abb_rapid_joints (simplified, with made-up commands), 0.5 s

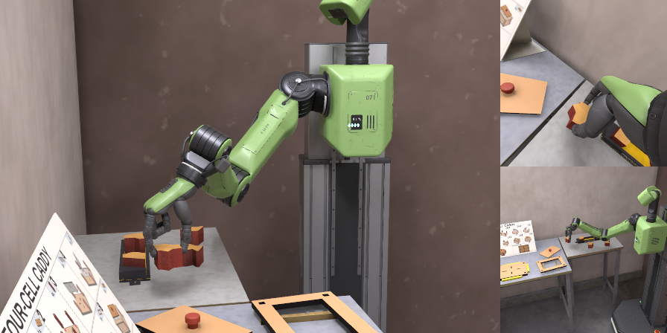R joints 39 34 83 -99 57, 584 -486 100, 10 4 -99, 32 -95 0, 28, tips 17 17 125, 15 75 126, 6 45 63, -10 43 56. Torso joints 620. Base. Camera 1791 -384 474, -98 5 -17, 5 100 -1
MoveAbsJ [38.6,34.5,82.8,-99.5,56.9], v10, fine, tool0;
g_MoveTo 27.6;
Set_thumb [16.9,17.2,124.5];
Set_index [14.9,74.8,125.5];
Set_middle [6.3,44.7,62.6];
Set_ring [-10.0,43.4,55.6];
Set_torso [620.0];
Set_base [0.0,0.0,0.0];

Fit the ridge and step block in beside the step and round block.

MoveAbsJ [38.4,34.6,83.3,-99.7,57.0], v200, fine, tool0;
g_MoveTo 12.6;
Set_thumb [17.7,35.0,121.4];
Set_index [17.3,57.8,122.0];
Set_middle [6.3,44.7,62.5];
Set_ring [-10.0,43.5,55.4];
Set_base [-46.1,1.9,-4.7];
